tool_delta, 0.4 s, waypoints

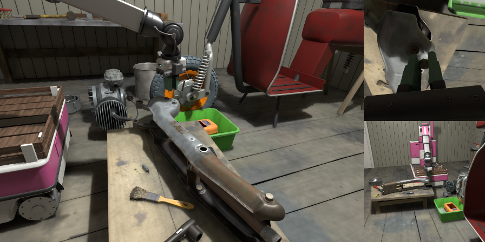R -29 263 764, 1 100 2, 79 -2 61, 15. Camera 666, 2 47 88, 100 -4 0

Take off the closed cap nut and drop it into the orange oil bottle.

R512598522486503504485
